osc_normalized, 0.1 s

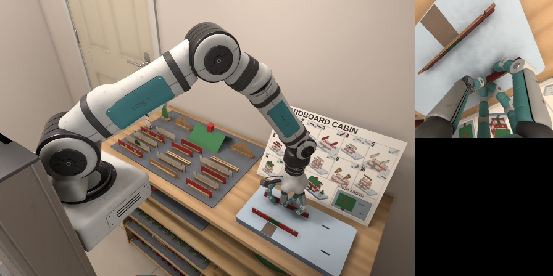R 508 -378 842, -1 0 -100, 100 -9 -1, 2, tips 0 -5 146, 41 -13 147, 6 9 146, -6 9 146, -41 -13 147. Base. Camera -161 -499 1577, 67 45 -59, 55 -84 -1

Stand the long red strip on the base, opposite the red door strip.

[0.000, 0.000, 0.000, 0.000, 0.000, 0.000, 0.82, 0.000, 0.000, 0.000, 0.000, 0.000, 0.000, 0.000, 0.000, 0.000, 0.000, 0.000, 0.000, 0.000, 0.000, 0.000, 0.000, 0.000, 0.000]
